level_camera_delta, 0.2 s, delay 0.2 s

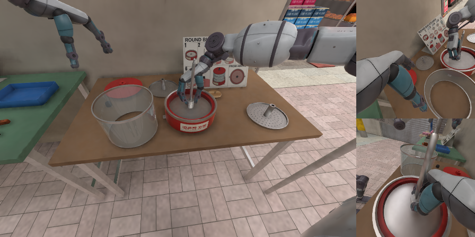R 61 391 494, 4 93 -36, -100 1 -9, 22, tips 21 37 152, 34 80 154, 9 79 154. L -299 176 473, 16 98 -8, -39 -1 -92, 119, tips 21 14 152, 30 -130 154, 6 -130 154. Base. Camera 490, 0 73 69, 100 0 0

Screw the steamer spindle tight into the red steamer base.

R501501498500577500485t505531489i498486495m499484493 L500500499500500500500 B500500500
